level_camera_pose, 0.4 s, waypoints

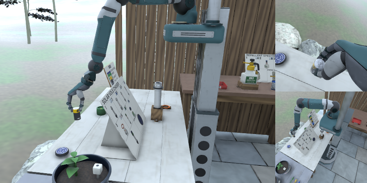R -302 417 969, 9 93 -37, -96 18 22, 26, tips 15 26 124, 21 67 125, 4 68 125. Base. Camera 561, 0 31 95, 100 -1 0
R425604492509593463404518522026t500500500i500500500m500500500 B500500500

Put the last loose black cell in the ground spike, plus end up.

R443591525501593462411518543011t502516496i499489497m500494498
